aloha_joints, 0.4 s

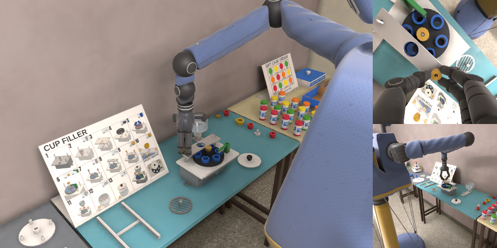R joints 99 27 -110 110 -72 1 42, 687 -69 174, 0 0 -100, -65 76 0, 15, tips 0 -20 176, 15 19 178, -15 17 178. Torso joints 797. Base. Camera -128 696 961, 62 -59 -52, -69 -72 -1
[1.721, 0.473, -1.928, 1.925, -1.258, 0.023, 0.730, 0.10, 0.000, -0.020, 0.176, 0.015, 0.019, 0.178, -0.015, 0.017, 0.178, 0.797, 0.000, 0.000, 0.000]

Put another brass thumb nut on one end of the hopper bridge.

[1.674, 0.487, -1.868, 1.921, -1.316, 0.000, 1.495, 0.00, 0.000, -0.011, 0.173, 0.015, 0.008, 0.174, -0.015, 0.010, 0.175, 0.798, 0.000, 0.000, 0.000]
